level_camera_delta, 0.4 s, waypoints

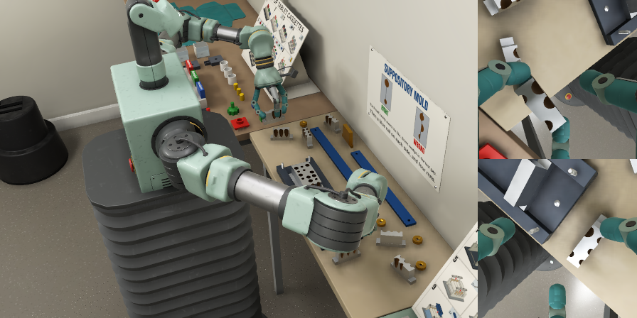R 165 1069 1056, -15 91 40, 32 42 -85, 83, tips 0 -49 147, 43 25 147, -43 25 146. L 15 1040 1583, 12 91 -41, 26 -42 -87, 53, tips 0 31 145, 34 -15 146, -33 -15 146. Base. Camera 1164, -6 61 79, 100 10 0

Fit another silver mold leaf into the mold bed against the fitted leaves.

R500544503500500500492t500504499i495497500m504498500 L500500500500500500485t500500500i488502498m511502498 B500500500
